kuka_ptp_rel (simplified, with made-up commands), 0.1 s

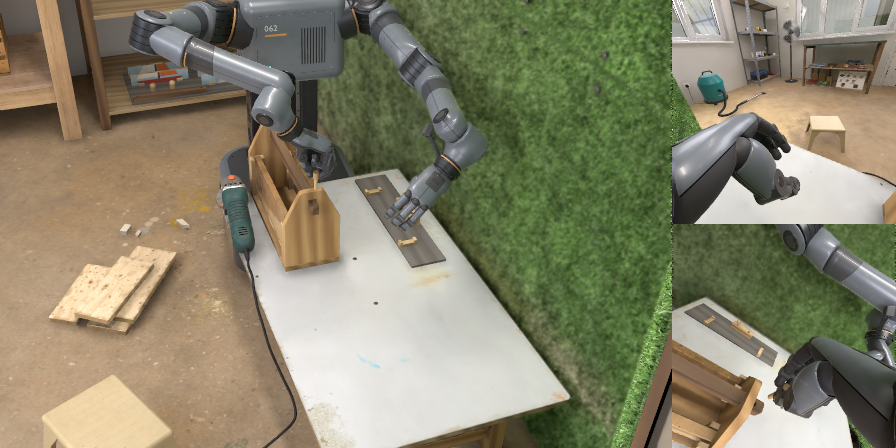R joints 97 62 -93 106 129 -45 -43, 539 -42 606, 1 0 -100, 1 100 0, 5, tips 16 36 123, 24 55 124, 6 61 124, -14 42 57. L joints 72 28 -34 36 98 -72 -18, 741 102 605, -29 -48 -83, -80 60 -6, 36, tips 17 -20 124, 26 -73 125, 6 -73 125, -15 -74 121. Torso joints 257. Base. Camera 2218 -426 1711, -78 20 -59, 24 97 1

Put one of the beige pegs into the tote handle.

R: PTP_REL {A1 -0.88, A2 -0.43, A3 -0.20, A4 -0.22, A5 -0.59, A6 0.65, A7 -0.28}
R: GRIP(0.0)
L: GRIP(36.7)
